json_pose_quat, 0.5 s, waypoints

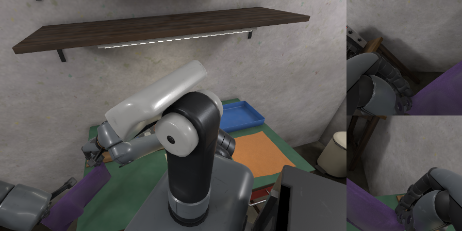R 459 -83 179, 7 1 -100, 100 1 7, 0, tips 18 47 121, 24 55 124, 6 54 123, -14 43 56. L 455 123 180, 8 0 -100, -100 0 -8, 0, tips 17 -44 121, 24 -57 124, 6 -53 122, -14 -43 57. Base. Camera -14 141 715, 42 -68 -61, -87 -50 -4
{"right": {"position": [0.459, -0.083, 0.179], "rotation": [0.024, 0.704, 0.709, 0.028], "gripper": 0.000, "thumb": [0.018, 0.047, 0.121], "index": [0.024, 0.055, 0.124], "middle": [0.006, 0.054, 0.123], "ring": [-0.014, 0.043, 0.056]}, "left": {"position": [0.455, 0.123, 0.180], "rotation": [0.027, -0.707, 0.706, -0.028], "gripper": 0.000, "thumb": [0.017, -0.044, 0.121], "index": [0.024, -0.057, 0.124], "middle": [0.006, -0.053, 0.122], "ring": [-0.014, -0.043, 0.057]}, "base": [0.000, 0.000, 0.000]}

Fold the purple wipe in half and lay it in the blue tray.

{"right": {"thumb": [0.020, 0.063, 0.113], "index": [0.023, 0.042, 0.119], "middle": [0.006, 0.045, 0.118], "ring": [-0.013, 0.043, 0.056]}, "left": {"thumb": [0.020, -0.061, 0.113], "index": [0.023, -0.044, 0.119], "middle": [0.006, -0.046, 0.118], "ring": [-0.013, -0.043, 0.056]}, "base": [0.000, 0.000, 0.294]}
